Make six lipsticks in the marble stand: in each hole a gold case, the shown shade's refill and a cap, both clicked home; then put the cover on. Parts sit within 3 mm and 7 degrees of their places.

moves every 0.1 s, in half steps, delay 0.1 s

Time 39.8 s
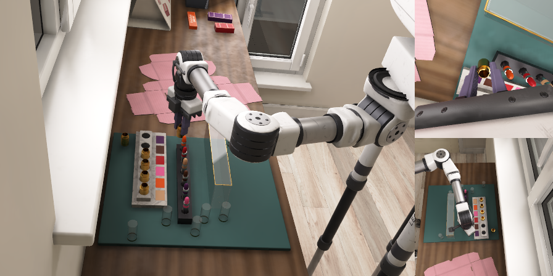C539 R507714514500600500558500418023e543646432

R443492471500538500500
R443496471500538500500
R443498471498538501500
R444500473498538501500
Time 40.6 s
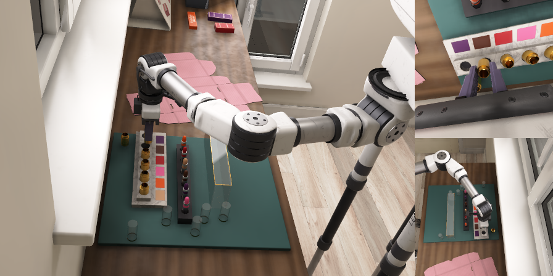C539 R485714503500600500509500400023e542648434

hold
hold
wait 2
R500504500
R498512501
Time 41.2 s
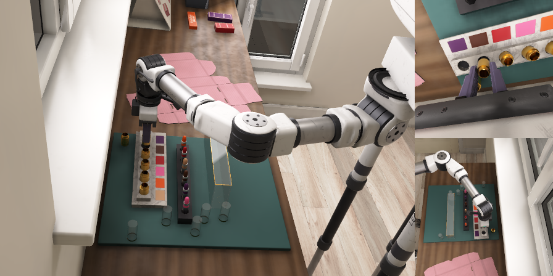C539 R484715502499600500507500400023e542648434

R498516501
R500514500
R500516500
R500518500
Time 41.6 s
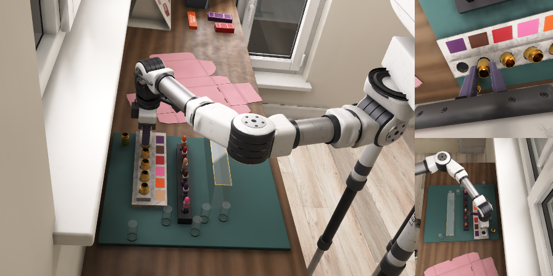C539 R484717502499600500507500400023e542650434

R500518500
R500514500
hold
hold
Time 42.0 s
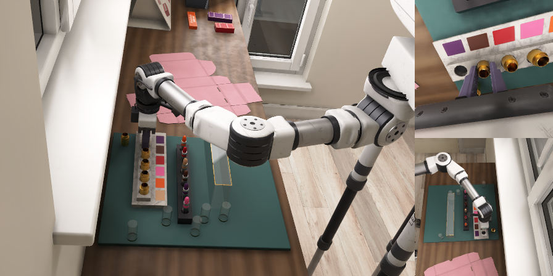C539 R484721502499600500507500400023e542651434

R500500500
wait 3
R500500500500500500513
hold
hold
